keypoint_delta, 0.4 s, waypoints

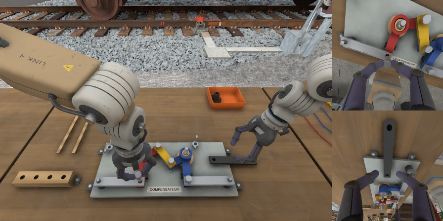R 235 466 277, -32 95 -2, 5 0 -100, 40, tips 0 -29 146, 0 28 147. L -81 454 192, 0 100 0, 93 0 38, 13, tips 0 14 145, 0 -15 146. Base. Head 0 45. Camera 541, 0 71 71, 100 0 0

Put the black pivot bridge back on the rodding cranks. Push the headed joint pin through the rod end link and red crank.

R511568500500500499500500499t500500500i500500500 L500500500488500495511500505t500479489i500531483 B500500500
